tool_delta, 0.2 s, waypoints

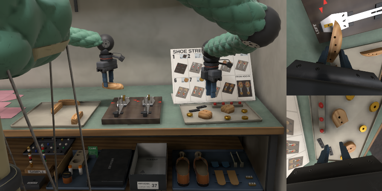R 294 417 1352, 0 100 0, 30 0 -96, 33. L -197 382 1501, 0 100 0, -54 0 -84, 34. Base. Camera 507, -1 29 96, 100 5 0

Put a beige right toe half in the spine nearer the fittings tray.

R500500499500500500500 L544486500500500455490 B500500500
